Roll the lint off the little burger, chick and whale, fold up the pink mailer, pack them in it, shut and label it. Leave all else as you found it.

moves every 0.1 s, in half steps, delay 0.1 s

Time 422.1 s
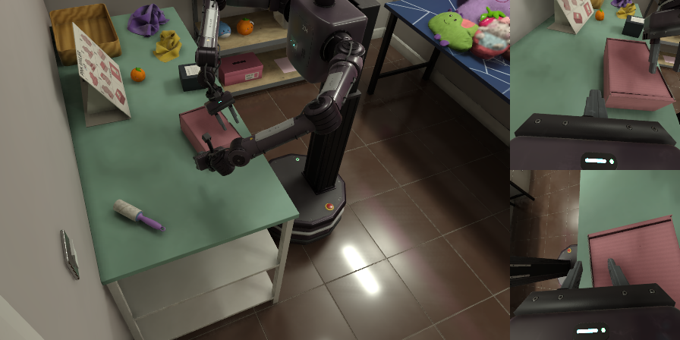C550 R491786552545583468416528453047e471696644 L464783509457556571585500552000e563703478

R501468503
hold
hold
hold
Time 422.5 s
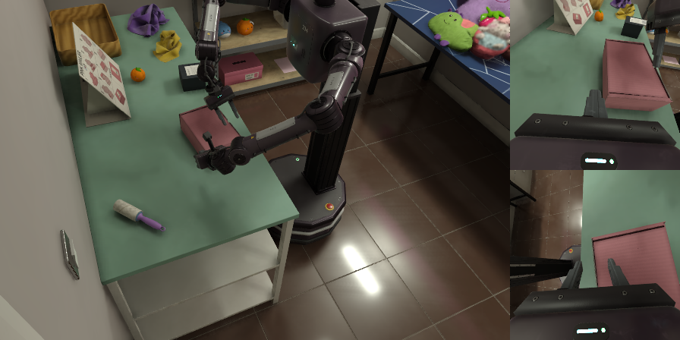C550 R490780552545583469416528453047e472693645 L464783509457556571585500552000e564703477

hold
B494495500
B484487500
L503496508499500502500 B473477500
B465470499
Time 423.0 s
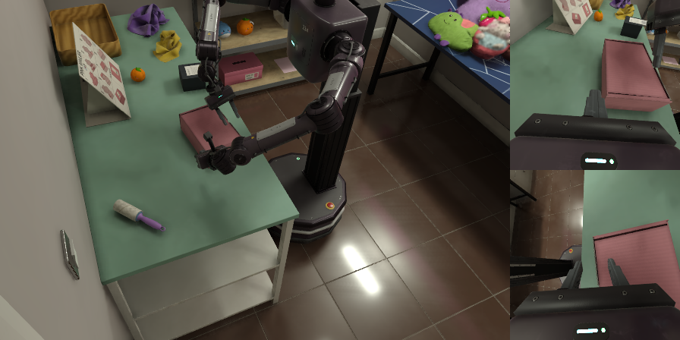C550 R492781554546584469416528453047e473693648 L465784511457556571585499552000e566703480

L506492511 B458465499
B455462499
B455462499
B458465499
